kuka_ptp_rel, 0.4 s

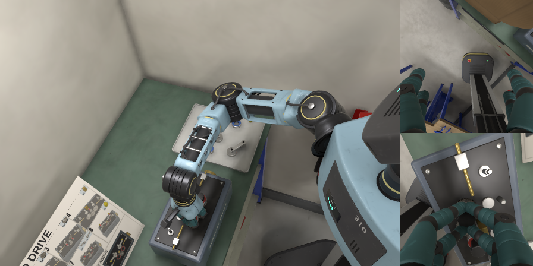R joints 55 49 -60 111 70 -100 108, 441 -197 1002, 0 0 -100, 59 -81 0, 0, tips 19 -6 131, 19 5 131, -19 7 131, -19 -5 131. L joints 113 51 -86 117 -66 102 -20, 378 163 1217, 0 0 -100, 0 -100 0, 112, tips 19 66 131, 19 -66 131, -19 -66 131, -19 66 131. Torso joints 794. Base. Camera 419 207 1978, -7 -57 -82, -96 25 -10

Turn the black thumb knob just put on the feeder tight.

R: PTP_REL {A1 -2.89, A2 -1.25, A3 3.59, A4 -0.09, A5 -1.67, A6 -1.96, A7 41.30}
